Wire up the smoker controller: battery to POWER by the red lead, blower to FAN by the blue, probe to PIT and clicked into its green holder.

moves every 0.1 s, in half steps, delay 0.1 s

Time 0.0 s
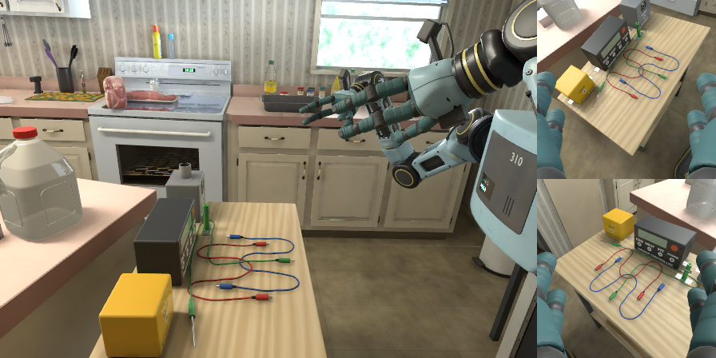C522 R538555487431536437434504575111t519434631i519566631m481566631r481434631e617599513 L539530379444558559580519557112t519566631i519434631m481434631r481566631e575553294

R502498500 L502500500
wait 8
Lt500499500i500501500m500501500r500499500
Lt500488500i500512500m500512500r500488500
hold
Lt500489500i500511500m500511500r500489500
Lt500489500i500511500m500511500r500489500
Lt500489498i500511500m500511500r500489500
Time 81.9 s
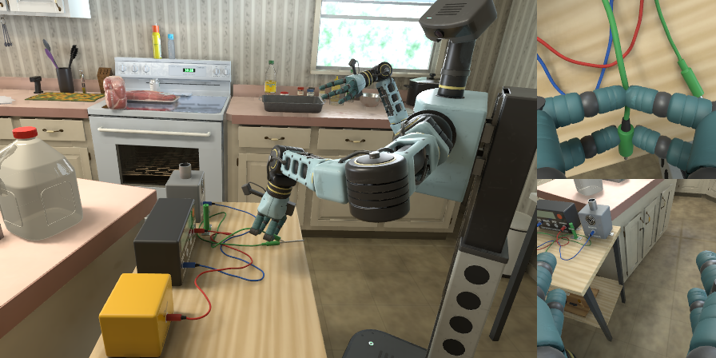C522 R562555591412536468467504594111t519434631i519566631m481566631r481434631e645599585 L501623446479598503542506590000t519505607i519494607m481488607r481511608e544554376

L471484503480580518500
L475488503477582514500
L477492504477582510500
L479494504475582507500
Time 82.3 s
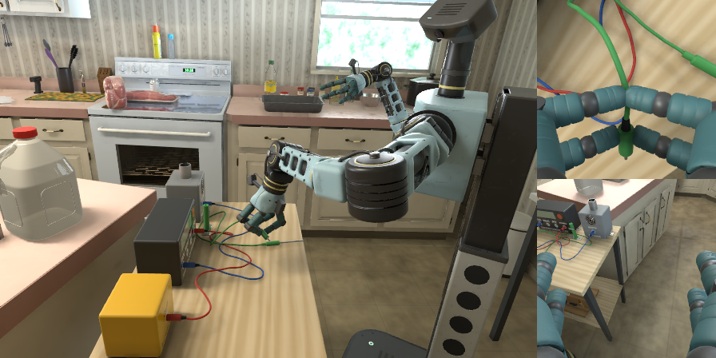C522 R562555591412536468467504594111t519434631i519566631m481566631r481434631e645599585 L495620446471596503579522558000t519505607i519494607m481488607r481511608e543554376

L481496505474582505500
L483498504474580505500
L484502502474580505500
L483504504474582506500
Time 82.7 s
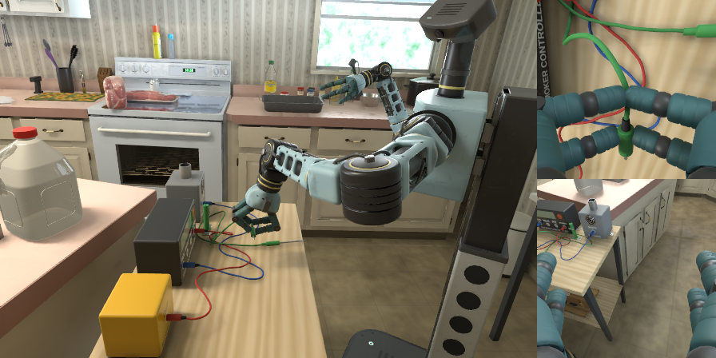C522 R562555591412536468468504594111t519434631i519566631m481566631r481434631e645599585 L492619447470595503595530509000t519505607i519494607m481488607r481511608e542556377

L481506505474582506500
L478508506474582506500
L477510508474580505500
L475512507476582501500
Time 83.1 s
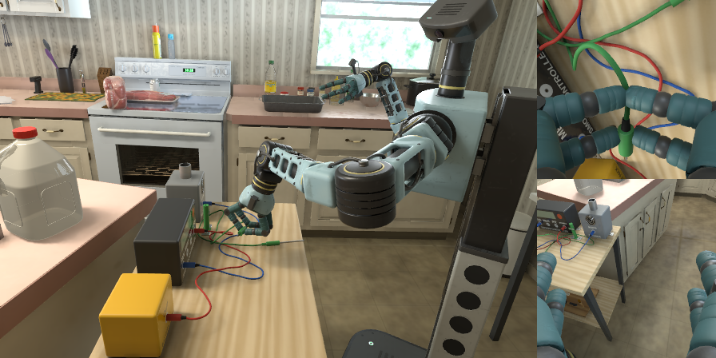C522 R562555591412536468468504594111t519434631i519566631m481566631r481434631e645599585 L488621448468595504586530458000t519505607i519494607m481488607r481511608e540558379

L471512508475582498500e479514520
L468512509475582492500
L465512512475580488500
L461518510477580482500
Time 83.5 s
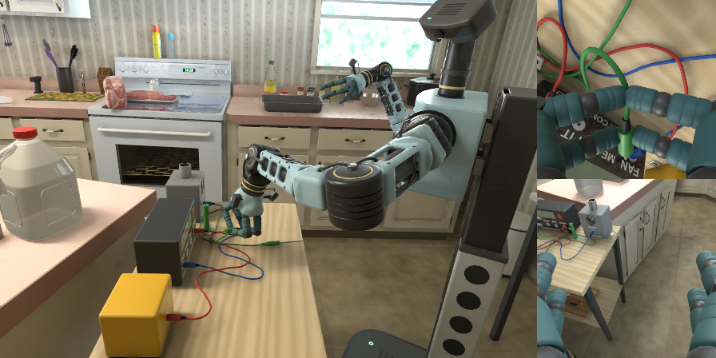C522 R562555591412536468468504594111t519434631i519566631m481566631r481434631e645599585 L482623450473596504554518418000t519505607i519494607m481488607r481511608e537561382

L457524510479578478500
L458530509482570480500
L461536506486558481500
L464542503492538488500
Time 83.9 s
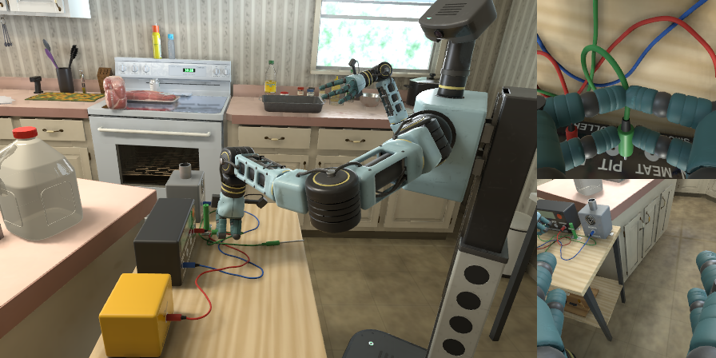C522 R562555591412536468468504595111t519434631i519566631m481566631r481434631e645599585 L475628452487599501514503401000t519505607i519494607m481488607r481511608e530567390

L467544502
L478532500498506499500
L491516501
hold
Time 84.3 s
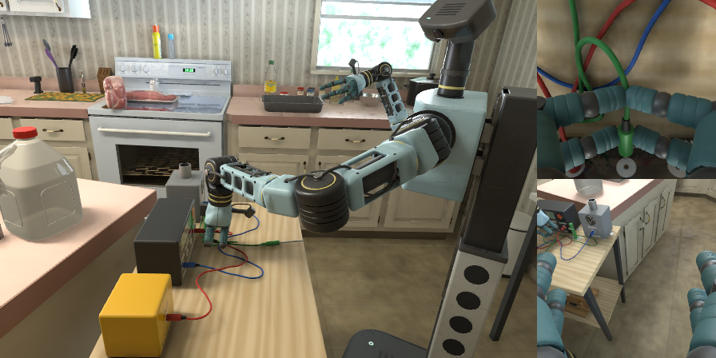C522 R562555591412536468468504594111t519434631i519566631m481566631r481434631e645599585 L470635452492600500501500400000t519505607i519494607m481488607r481511608e527571397

hold
hold
L501498498
L493498497501500503500
L486500497500502504500
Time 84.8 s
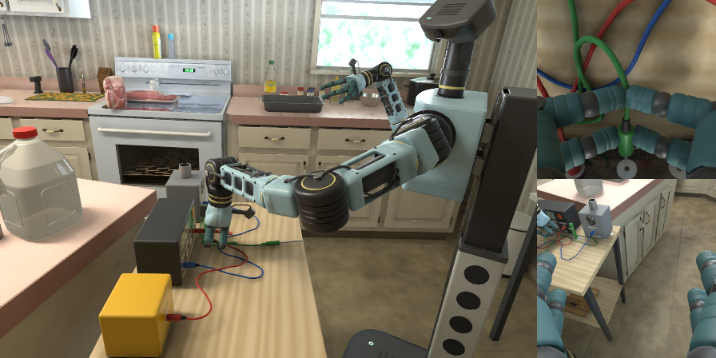C522 R562555591412536468467504594111t519434631i519566631m481566631r481434631e645599585 L470635452492600500501500400000t519505607i519494607m481488607r481511608e527572397

L484500498
L483500500
L485498500
L487498499
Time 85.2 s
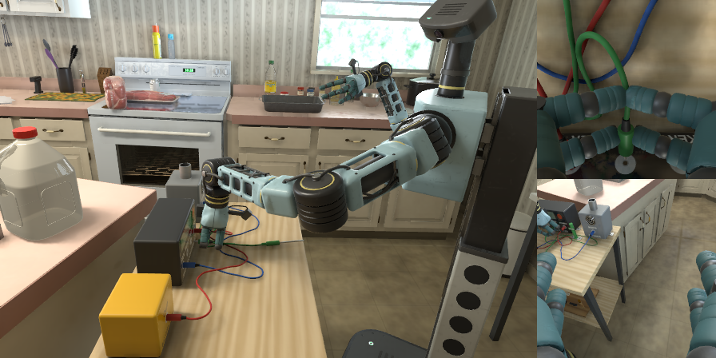C522 R562555591412536468467504594111t519434631i519566631m481566631r481434631e645599585 L467636452490599500500500400000t519505607i519494607m481488607r481511608e526572398

L490498498
L492498499
L494498500
hold
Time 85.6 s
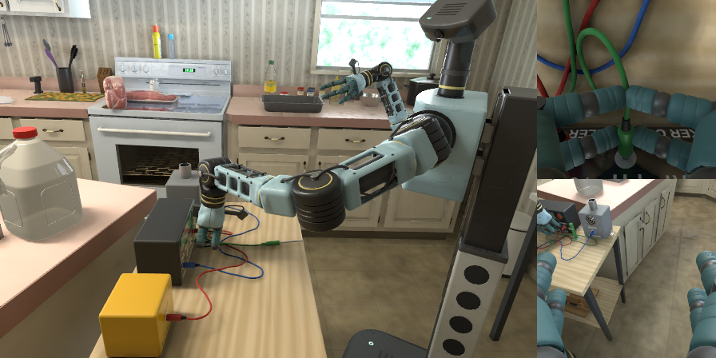C522 R562555591412536468467504594111t519434631i519566631m481566631r481434631e645599585 L465635452490599500500500400000t519505607i519494607m481488607r481511608e526572399

hold
L492500499
L487500499
L481498499
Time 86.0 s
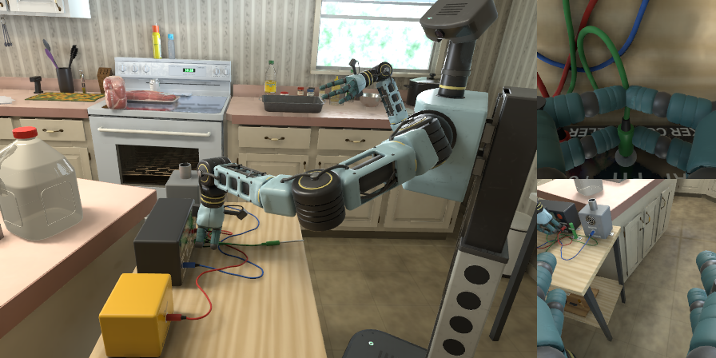C522 R562555591412536468467504594111t519434631i519566631m481566631r481434631e645599585 L464635452490599500500500400000t519505607i519494607m481488607r481511608e525572400

L481498499
L477498497
L475500498
hold
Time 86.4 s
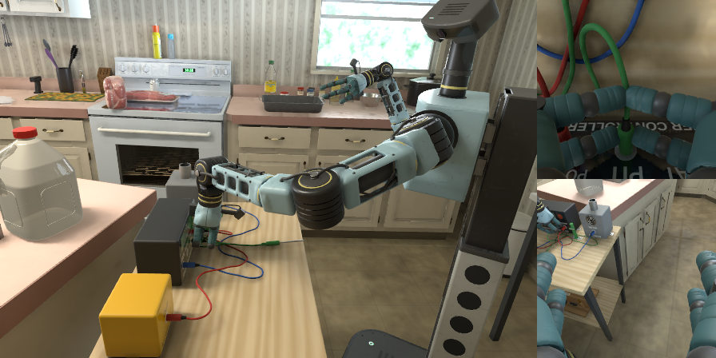C522 R563555591412535468467504594111t519434631i519566631m481566631r481434631e645599585 L462635452489599500500500400000t519505607i519494607m481488607r481511608e525573401

hold
L488500497
L493500497
hold
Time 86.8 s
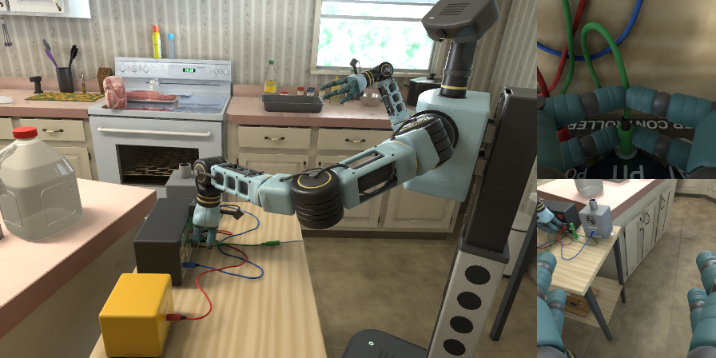C522 R563555591412535468467504594111t519434631i519566631m481566631r481434631e645599585 L462635452489599500500500400000t519505607i519494607m481489607r481511608e524573402

hold
hold
L496500498i500512490
L498500499t500497496i500507494m500509494r500491493
L501500498t500506500i500497499m500501499r500500498
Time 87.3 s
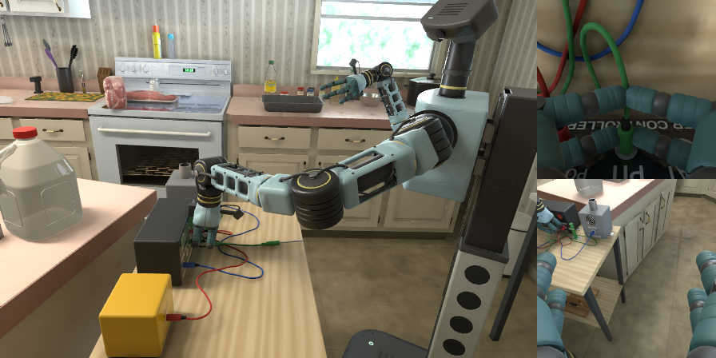C522 R562555591412535468467504594111t519434631i519566631m481566631r481434631e645599585 L462635452489599500500500400000t519505607i519494607m481489607r481511608e525573402

Lt500512501i500489501m500494501r500506501
Lt500513502i500487502m500493501r500507501
Lt500510502i500489502m500493502r500507502
L503496499t500504501i500495501m500496501r500504501
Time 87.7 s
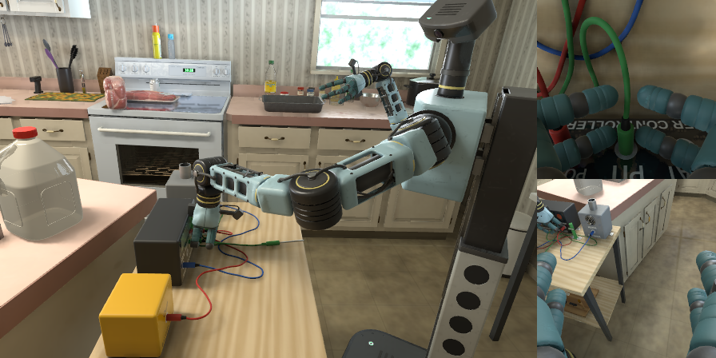C522 R561555591412536468468504594111t519434631i519566631m481566631r481434631e645599585 L461635452490599500500500400016t519517609i519485608m481483608r481516608e525573401

L507490499m500499501r500501501
L511480500t500499500
L515470500500496500500m500501500
L520464504504480506500
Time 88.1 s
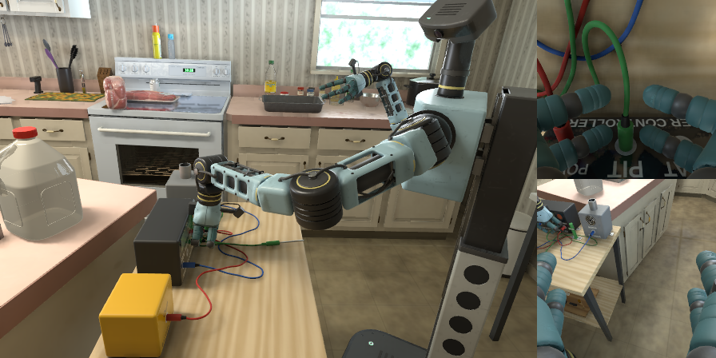C522 R562555591412536468467504594111t519434631i519566631m481566631r481434631e645599585 L463633452490599500500500400021t519519609i519481609m481481609r481518609e525572401

L525462508509462510500
L531468513515444517500
L534476516521432524500
L536488519525424523500
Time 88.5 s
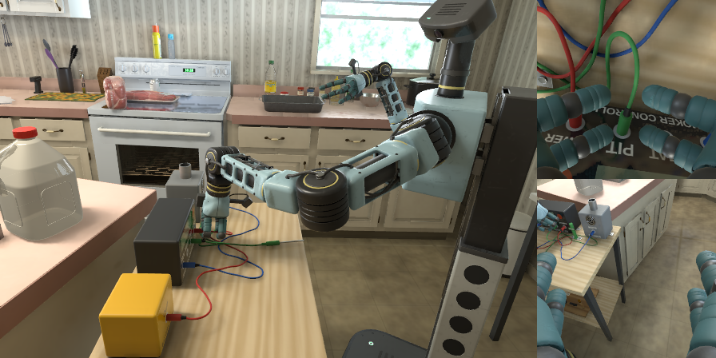C522 R562555591412536468467504594111t519434631i519566631m481566631r481434631e645599585 L467627453482598502525507403021t519518609i519481609m481482609r481518609e527570396

L537496521528420520500
L537500521531420515500
L535502521531420508500
L534500518532418500500e505498493
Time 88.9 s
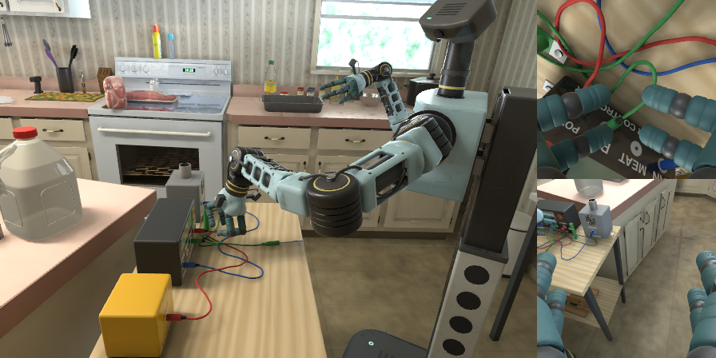C522 R562555591412536468467504594111t519434631i519566631m481566631r481434631e645599585 L472627457468595506564526428021t519518609i519481609m481482609r481518609e531569390

L532500517532418496500
L533500515532418491500
L533500514530418491500
L532500511530418491500
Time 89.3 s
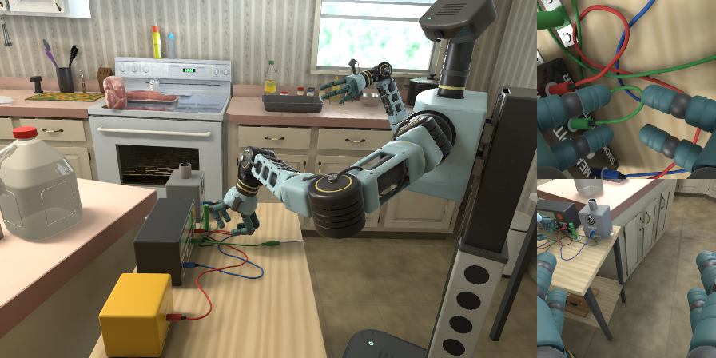C522 R562555591412536468467504594111t519434631i519566631m481566631r481434631e645599585 L478627460467594507590534474021t519518609i519481609m481482609r481518609e532569389

L533500509530418491500
L534500507530418491500
L534500505530418491500
L535502504530418491500
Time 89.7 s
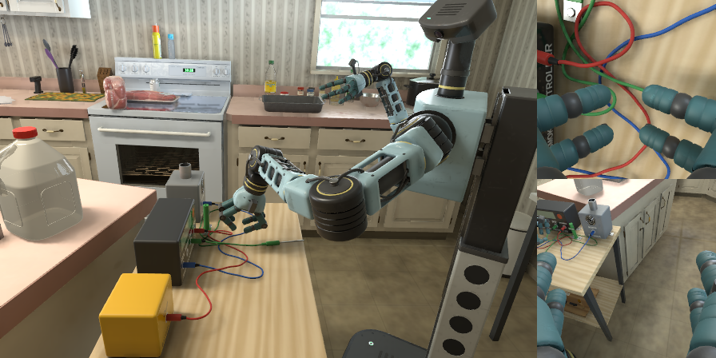C522 R562555591412536468467504594111t519434631i519566631m481566631r481434631e645599585 L484627462468595508592529527021t519518609i519481609m481482609r481518609e533570388

L535502504528418490500
L536502502529418488500
L537502500527418487500
L539504499526418485500e505494493
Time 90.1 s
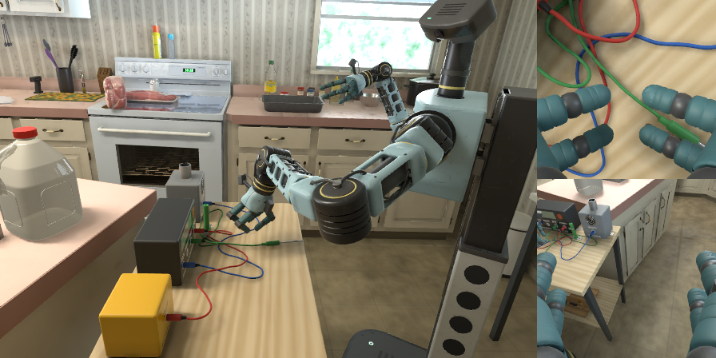C522 R562555591412536468467504594111t519434631i519566631m481566631r481434631e645599585 L490627463470595509568514572021t519518609i519481609m481482609r481518609e534571387

L544506498524418484500
L546508497522418483500
L549508496520420482500
L542506498517436485500
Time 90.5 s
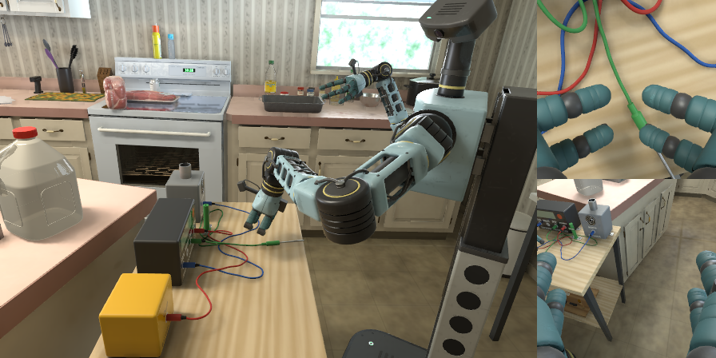C522 R562555591412536468467504594111t519434631i519566631m481566631r481434631e645599585 L497629463475596509524497597021t519518609i519481609m481482609r481518609e535570386

L532506500511454489500e508516497
L526504506507468492500e519560508
L522504505507472494500e540606514
L520508498507470494500e553620519
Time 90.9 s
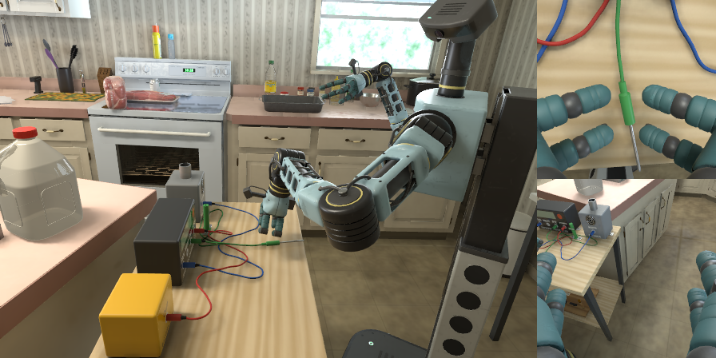C522 R562555591412536468467504594111t519434631i519566631m481566631r481434631e645599585 L503630464479597509496490599021t519518609i519481609m481482609r481518609e537573385

L520520493504474495500e554604520
L519526495503480499500e546578521
L513522499500490500500e528546516
L506510500
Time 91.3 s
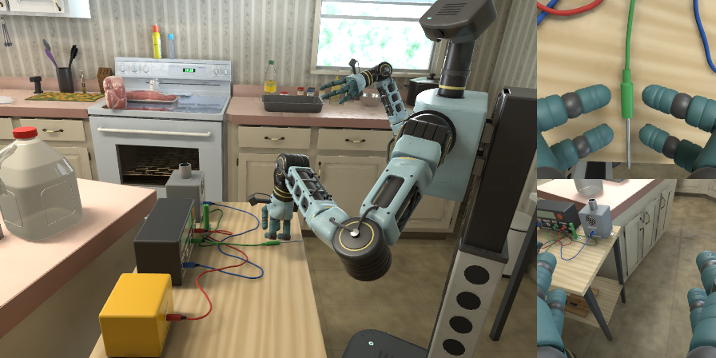C522 R562555591412536468467504594111t519434631i519566631m481566631r481434631e645599585 L506633463480598509481487597021t519518609i519481609m481482609r481518609e546591388

hold
hold
hold
L497516501495500487500
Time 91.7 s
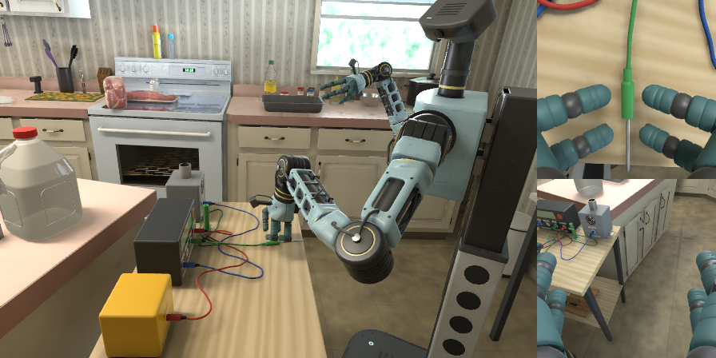C522 R562555591412536468467504594111t519434631i519566631m481566631r481434631e645599585 L507634463480598509480487597021t519518609i519481609m481482609r481518609e547593389

L492530503489500474500
L491540507485500468500
L493538506486500471500
L498532504492500482500
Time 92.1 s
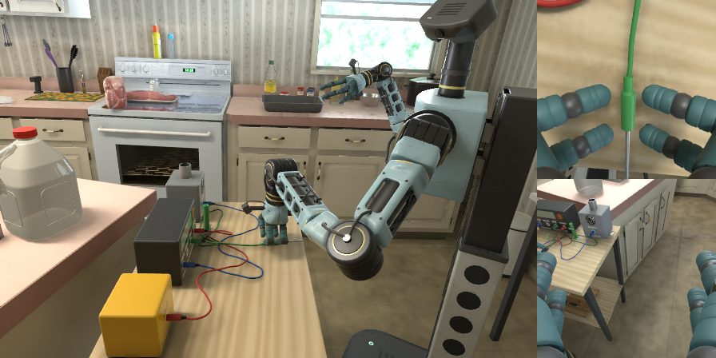C522 R562555591412536468468504595111t519434631i519566631m481566631r481434631e645599585 L506639464494600502479496598021t519518609i519481609m481482609r481518609e545596395

L500526500
L503516499
L503508497500500500500
hold
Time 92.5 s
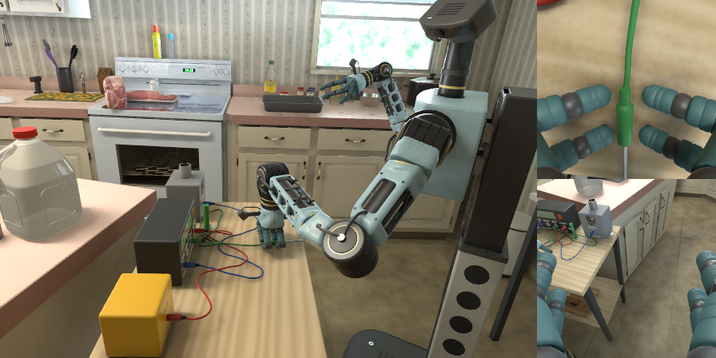C522 R562555591412535468467504594111t519434631i519566631m481566631r481434631e645599585 L505643464500600500479500598021t519518609i519482609m481482609r481518609e543598398

Li500500501
hold
Lt500496501i500504501m500504501r500496501
hold
Lt500495501i500504501m500504501r500496501
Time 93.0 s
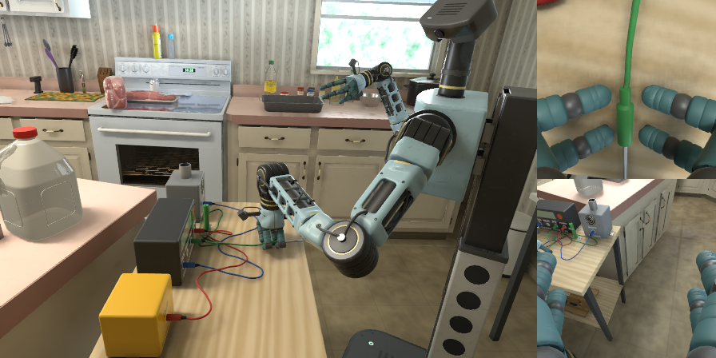C522 R562555591412536468467504594111t519434631i519566631m481566631r481434631e645599585 L506643464500600500479500598019t519517609i519482608m481483608r481517609e543598399

Lt500495500i500505500m500504500r500495500
Lt500495500m500504500r500495500
Lt500495500i500505500m500500501r500500501
Lt500496501i500504501
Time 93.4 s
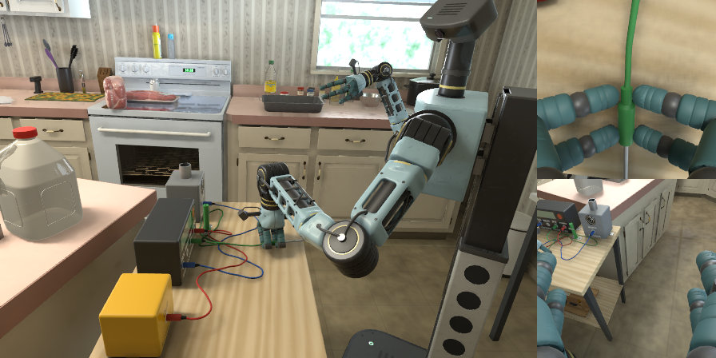C522 R562555591412536468467504594111t519434631i519566631m481566631r481434631e645599585 L506643464500600500479500598007t519511609i519488608m481487608r481512608e543598399

Lt500499499i500502498m500503498r500497498
Lt500496496i500508494m500509494r500491494
Lt500493493i500513489m500514489r500485489
Lt500492493m500514489
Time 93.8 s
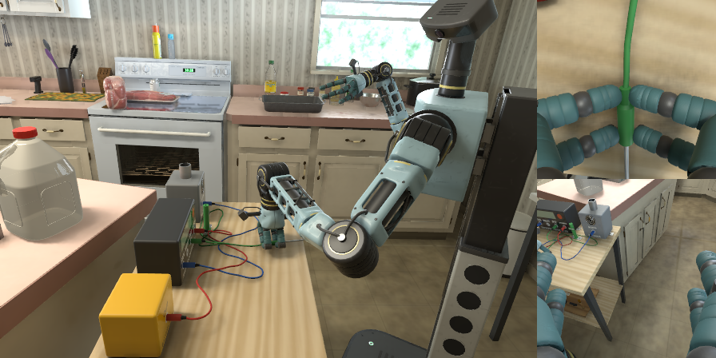C522 R562555591412536468467504594111t519434631i519566631m481566631r481434631e645599585 L506643464500600500479500598004t519509608i519489608m481488608r481512608e543598399

Li500513490m500514490r500486490
L501502498i500512491
L501496498t500493495
L501488498
L501474498503500508500
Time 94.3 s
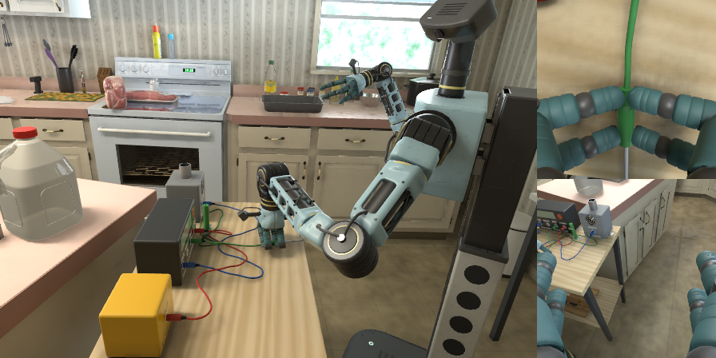C522 R562555591412536468467504594111t519434631i519566631m481566631r481434631e645599585 L506643464500600500479500598000t519507606i519492606m481489607r481511607e543598399

L501464498507500516500
L501454498510500523500
L501454498511500526500
L500466500510500519500
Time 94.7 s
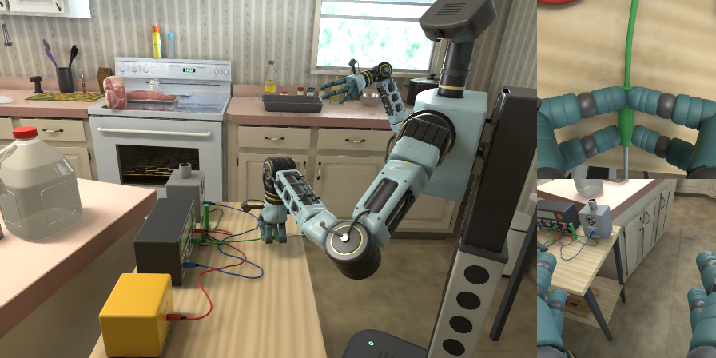C522 R562555591412536468467504594111t519434631i519566631m481566631r481434631e645599585 L505636464490599504479494598000t519507606i519492606m481489608r481511608e544597396

hold
L500494500503500503500
hold
hold
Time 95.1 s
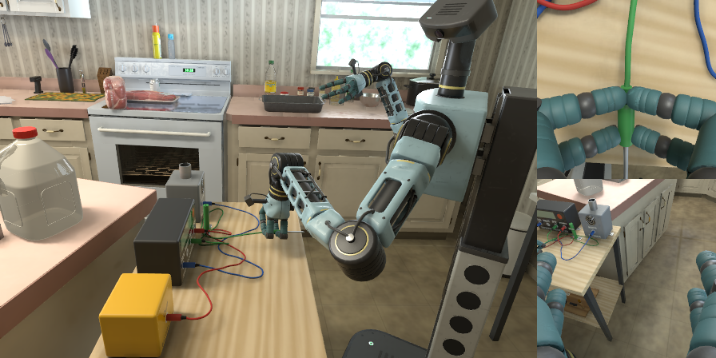C522 R562555591412536468467504594111t519434631i519566631m481566631r481434631e645599585 L505633464484598507480489597000t519507606i519492606m481489608r481511608e545595393

L500474500498500510500
L495448502498502521500
L478424506494504541500
L462416513494506558500
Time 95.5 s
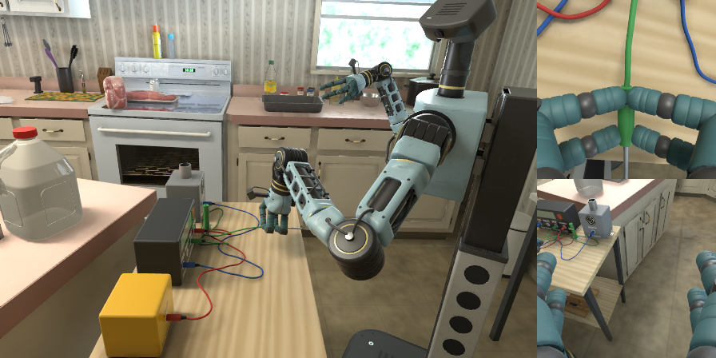C522 R562555591412536468467504594111t519434631i519566631m481566631r481434631e645599585 L504628465476597507481489598000t519507606i519492606m481489608r481511608e545594392

L447418519491506570500e485504520
L436422524491506576500e498526532
L433426527490506578500e509544541
L433428527489504580500e516548541
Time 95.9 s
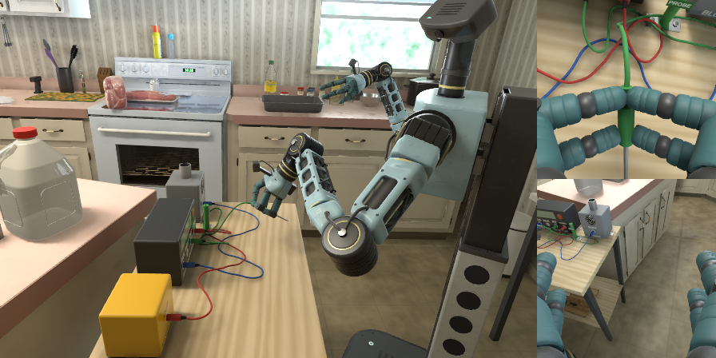C522 R562555591412536468468504594111t519434631i519566631m481566631r481434631e645599585 L493613468439579503490488599000t519507606i519492606m481489608r481511608e542594395

L433428527486504581500e523548540
L433428527486502583500e527548539
L433428527484502582500e531546541
L433430527485500580500e533544541
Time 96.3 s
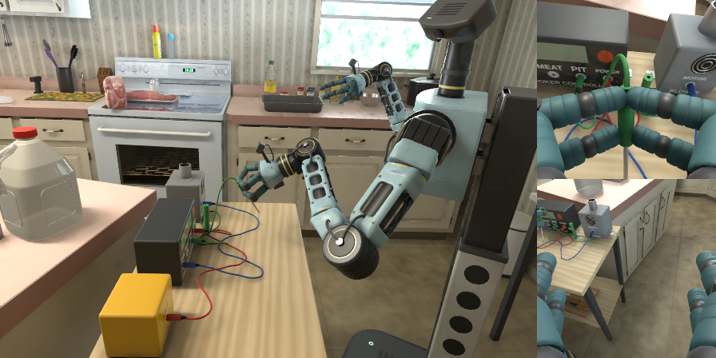C522 R562555591412536468468504594111t519434631i519566631m481566631r481434631e645599585 L480600473409542500496493600000t519507606i519492606m481489608r481511608e545602402

L434440525486500572500e523534538
L438456520488500560500e508518529
L441482513492500540500e503512525
L446502506e505512524
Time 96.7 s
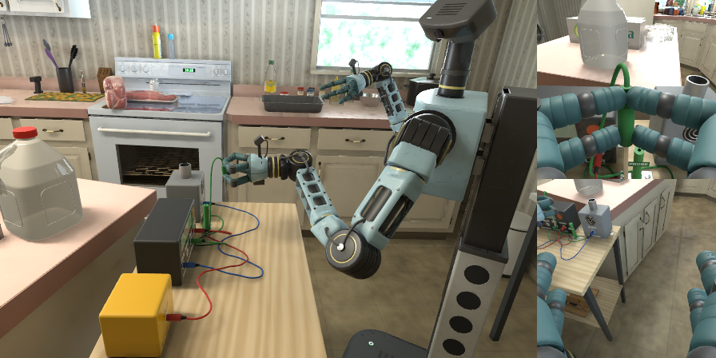C522 R562555591412536468468504594111t519434631i519566631m481566631r481434631e645599585 L468589477400503498497499600000t519507606i519492606m481489608r481511608e549609409

L465510501e506510517
L483508500e505506509
hold
hold
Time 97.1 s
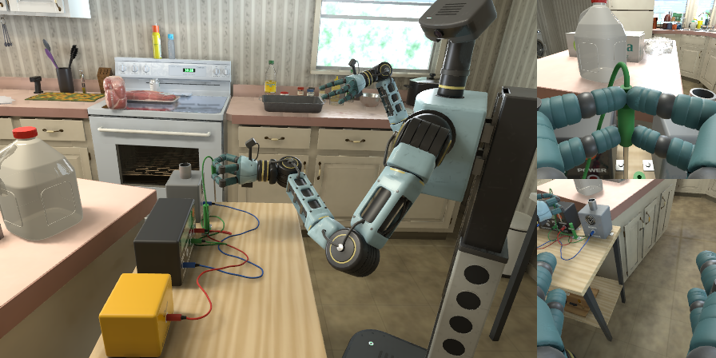C522 R562555591412536468468504594111t519434631i519566631m481566631r481434631e645599585 L462589478400498498498500600000t519507606i519492606m481489608r481511608e549610413

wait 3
L502500496
hold
hold
L501500498
hold
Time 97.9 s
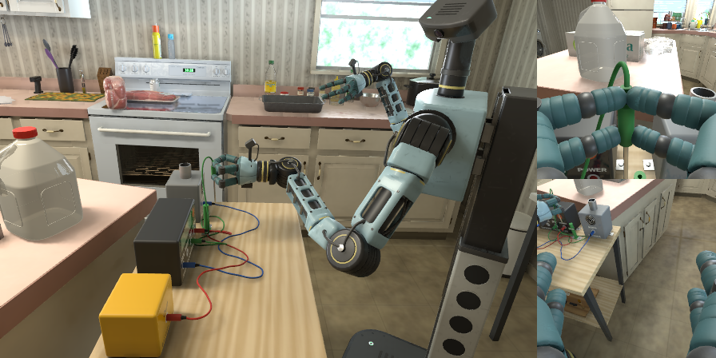C522 R562555591412536468467504594111t519434631i519566631m481566631r481434631e645599585 L462590478400498498498500600000t519507606i519492606m481489608r481511608e550610413

hold
L501498498
L497498501
L491498505499500502500
L483500510
L477502514498500504500
L475504518
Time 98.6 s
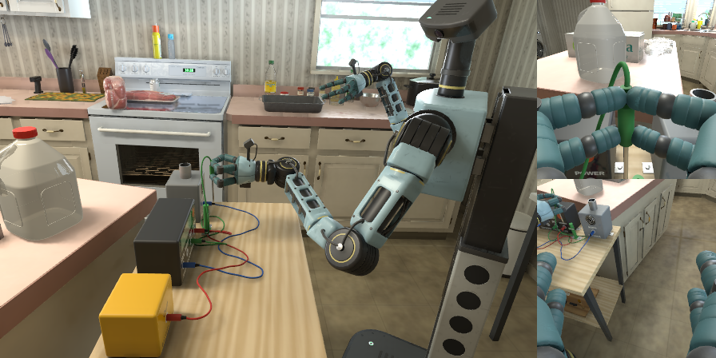C522 R562555591412536468468504594111t519434631i519566631m481566631r481434631e645599585 L460590479400497498498501600000t519507606i519492606m481489608r481511608e549610414

L478506517500502504500
L482506512
L489508506
L495510502e507508514
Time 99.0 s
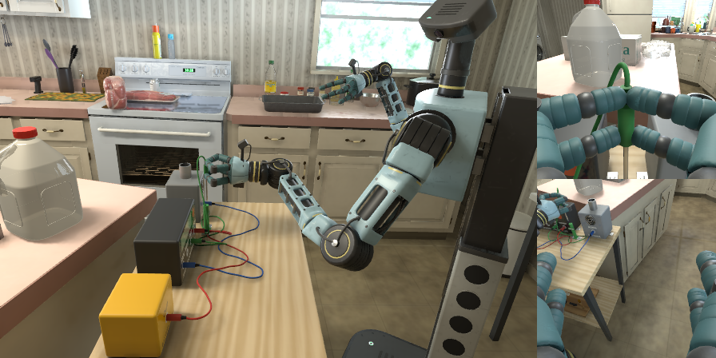C522 R562555591412536468468504594111t519434631i519566631m481566631r481434631e645599585 L456591482400495498498501600000t519507606i519492606m481489608r481511608e547610418

L500514500e514514514
L501516498e514512512
L501516498
L501512498
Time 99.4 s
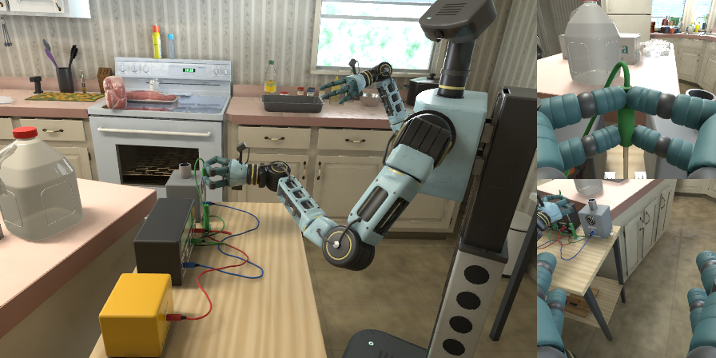C522 R562555591412536468467504594111t519434631i519566631m481566631r481434631e645599585 L455593483400495498498501600000t519507606i519492606m481489608r481511608e549612419

L501510498
L501508498
hold
hold
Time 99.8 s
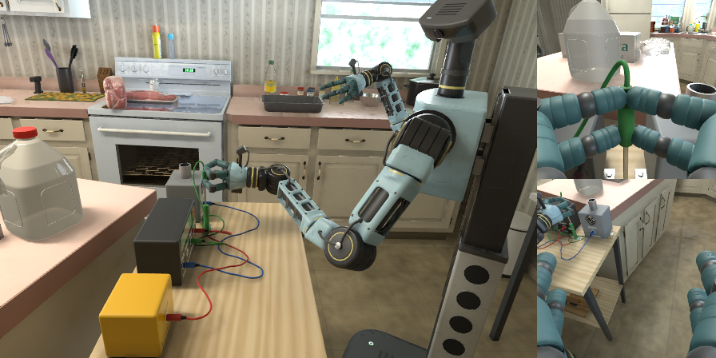C522 R562555591412536468467504594111t519434631i519566631m481566631r481434631e645599585 L455595483400495498498501600000t519507606i519492606m481489608r481511608e550612420

hold
L501510498e511508509
L502524496e522516515
L503540499
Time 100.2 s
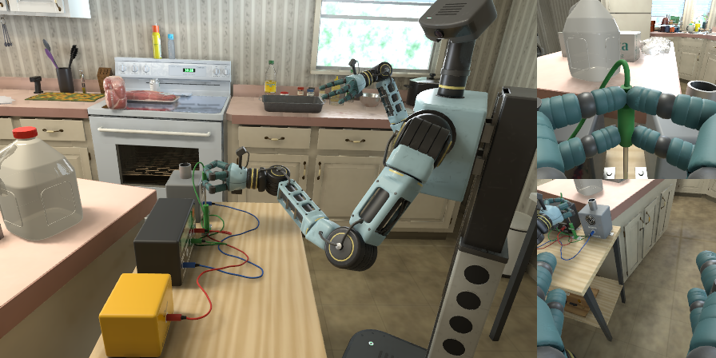C522 R562555591412536468467504594111t519434631i519566631m481566631r481434631e645599585 L455597482400495498498501600000t519507606i519492606m481489608r481511608e550613420

L501550498
L501556498
L501558498e521510513
L501554498e538518529
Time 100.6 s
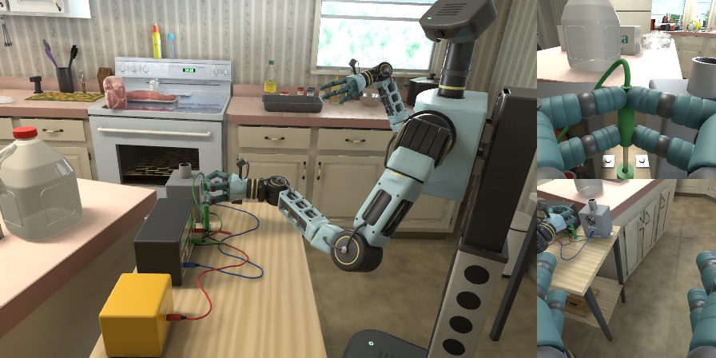C522 R562555591412536468467504594111t519434631i519566631m481566631r481434631e645599585 L455605482400494498498501600000t519507606i519492606m481489608r481511608e554615421

L501550498e553526545
L501538498e554524548
L501528498e545518544
L501520498e539512542
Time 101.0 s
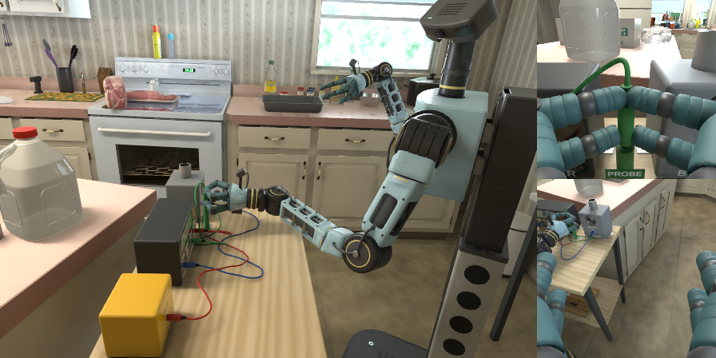C522 R562555591412536468467504594111t519434631i519566631m481566631r481434631e645599585 L455612483400495499498501600000t519507606i519492606m481489608r481511608e562619427

L501518498e535510540
L501518498e527506530
L499516497
L499512497
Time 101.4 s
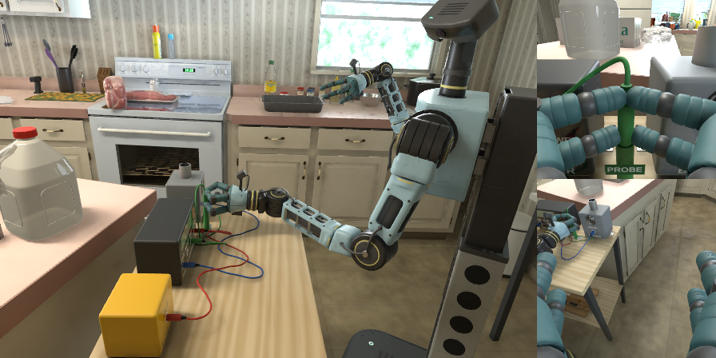C522 R562555591412535468467504594111t519434631i519566631m481566631r481434631e645599585 L455613483400494499499501600000t519507606i519492606m481489608r481511608e568620434

L499510497
L499508497
hold
hold
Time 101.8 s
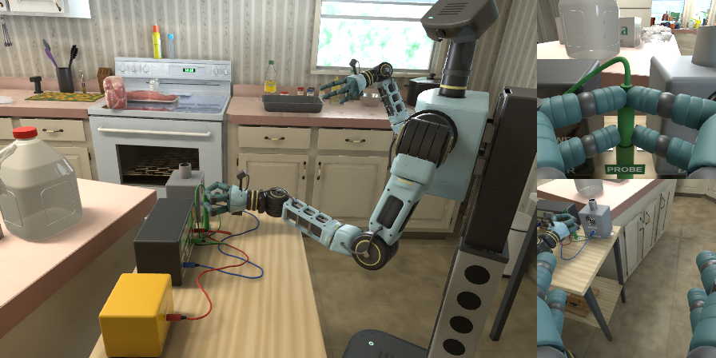C522 R562555591412535468467504594111t519434631i519566631m481566631r481434631e645599585 L455613483400494499499501600000t519507606i519492606m481489608r481511608e569621435

hold
L499506497t500497498i500506496m500508495r500493495
L499504497t500500499i500500499m500500501r500500501
Lt500502500i500498500m500498500r500502500
Lt500504500i500495500m500496499r500504499
L499500497t500511501i500489501m500491499r500509499
Lt500511502i500488502m500490499r500510499
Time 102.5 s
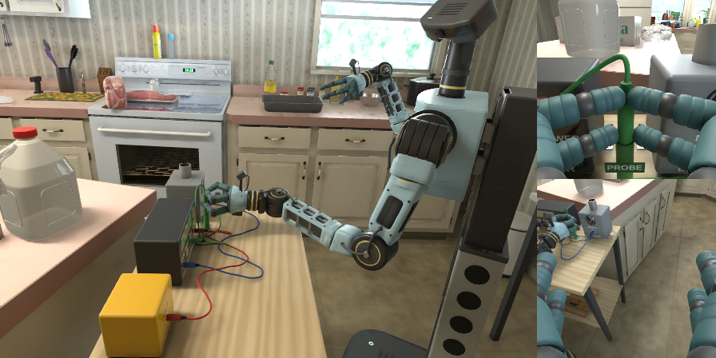C522 R562555591412536468467504594111t519434631i519566631m481566631r481434631e645599585 L455614483400495499499501600002t519509606i519491606m481486609r481513609e569621435

L508498497t500508502i500490502m500492500r500505500
L514498497i500496502m500499501r500502501
L527500498t500501501
L539500499
